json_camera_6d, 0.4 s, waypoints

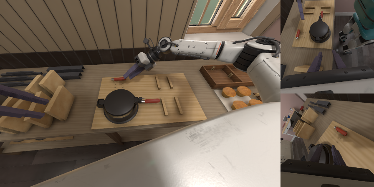R -71 -102 562, -73 46 51, 55 -5 84, 40. L -349 51 329, 48 39 78, 28 77 -56, 45. Base. Head -19 54. Camera 536, 0 -59 -81
{"right": {"position": [-0.071, -0.102, 0.562], "rotation": [-0.408, -0.888, 0.212, 0.547, -0.051, 0.836], "gripper": 0.040}, "left": {"position": [-0.349, 0.051, 0.329], "rotation": [0.830, -0.494, -0.259, 0.284, 0.775, -0.565], "gripper": 0.045}, "base": [0.000, 0.000, 0.000], "head": [-0.330, 0.943]}

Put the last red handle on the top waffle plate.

{"right": {"position": [-0.125, -0.158, 0.620], "rotation": [-0.697, -0.588, -0.409, 0.121, -0.660, 0.742], "gripper": 0.040}, "left": {"position": [-0.349, 0.051, 0.329], "rotation": [0.831, -0.492, -0.259, 0.283, 0.775, -0.566], "gripper": 0.044}, "base": [0.000, 0.000, 0.001], "head": [-0.330, 0.943]}
